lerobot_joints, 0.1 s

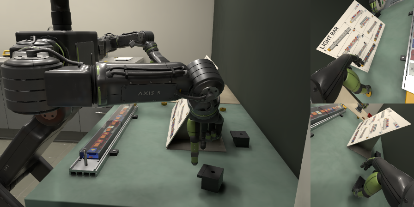R joints 86 62 -88 83 121 -71 -64, 490 -298 82, -1 -1 -100, 18 98 -1, 72, tips 15 3 124, 24 90 126, 6 90 125, -10 40 66, -21 39 60. L joints 85 98 -75 135 100 -60 -3, 327 295 144, 0 0 -100, -76 65 0, 71, tips 14 -4 124, 24 -90 125, 6 -90 126, -10 -40 66, -21 -39 59. Torso joints 377. Base. Camera 457 -873 368, -12 95 -28, 99 12 0
{"right_j1.pos": 86.3, "right_j2.pos": 61.8, "right_j3.pos": -87.6, "right_j4.pos": 83.1, "right_j5.pos": 120.7, "right_j6.pos": -71.3, "right_j7.pos": -64.2, "right_grip.pos": 75, "right_thumb_x.pos": 14.8, "right_thumb_y.pos": 3.3, "right_thumb_z.pos": 124.4, "right_index_x.pos": 24.1, "right_index_y.pos": 90.2, "right_index_z.pos": 125.6, "right_middle_x.pos": 5.8, "right_middle_y.pos": 90.1, "right_middle_z.pos": 125.2, "right_ring_x.pos": -9.7, "right_ring_y.pos": 40.2, "right_ring_z.pos": 65.8, "right_little_x.pos": -21.1, "right_little_y.pos": 38.6, "right_little_z.pos": 59.5, "left_j1.pos": 85.4, "left_j2.pos": 98.3, "left_j3.pos": -75.1, "left_j4.pos": 135.4, "left_j5.pos": 99.5, "left_j6.pos": -59.7, "left_j7.pos": -3.1, "left_grip.pos": 73, "left_thumb_x.pos": 14.4, "left_thumb_y.pos": -4.1, "left_thumb_z.pos": 124.4, "left_index_x.pos": 24.1, "left_index_y.pos": -89.7, "left_index_z.pos": 125.4, "left_middle_x.pos": 6.4, "left_middle_y.pos": -89.6, "left_middle_z.pos": 125.7, "left_ring_x.pos": -10.1, "left_ring_y.pos": -40.3, "left_ring_z.pos": 66.2, "left_little_x.pos": -21.1, "left_little_y.pos": -39.3, "left_little_z.pos": 59.5, "t1.pos": 377.3, "forward.pos": 0.0, "left.pos": 0.0, "turn_left.pos": 0.0}

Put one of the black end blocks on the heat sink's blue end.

{"right_j1.pos": 85.3, "right_j2.pos": 59.1, "right_j3.pos": -87.1, "right_j4.pos": 75.7, "right_j5.pos": 118.8, "right_j6.pos": -68.4, "right_j7.pos": -60.8, "right_grip.pos": 75, "right_thumb_x.pos": 14.6, "right_thumb_y.pos": 3.4, "right_thumb_z.pos": 124.4, "right_index_x.pos": 24.1, "right_index_y.pos": 90.3, "right_index_z.pos": 125.6, "right_middle_x.pos": 5.7, "right_middle_y.pos": 90.2, "right_middle_z.pos": 125.2, "right_ring_x.pos": -9.8, "right_ring_y.pos": 40.3, "right_ring_z.pos": 66.0, "right_little_x.pos": -20.8, "right_little_y.pos": 38.6, "right_little_z.pos": 59.5, "left_j1.pos": 85.4, "left_j2.pos": 98.2, "left_j3.pos": -75.1, "left_j4.pos": 135.3, "left_j5.pos": 99.5, "left_j6.pos": -59.7, "left_j7.pos": -3.1, "left_grip.pos": 74, "left_thumb_x.pos": 14.5, "left_thumb_y.pos": -4.2, "left_thumb_z.pos": 124.4, "left_index_x.pos": 24.0, "left_index_y.pos": -89.7, "left_index_z.pos": 125.4, "left_middle_x.pos": 6.3, "left_middle_y.pos": -89.4, "left_middle_z.pos": 125.7, "left_ring_x.pos": -10.2, "left_ring_y.pos": -40.2, "left_ring_z.pos": 65.6, "left_little_x.pos": -21.5, "left_little_y.pos": -39.2, "left_little_z.pos": 58.8, "t1.pos": 377.5, "forward.pos": -0.1, "left.pos": -0.2, "turn_left.pos": 0.0}
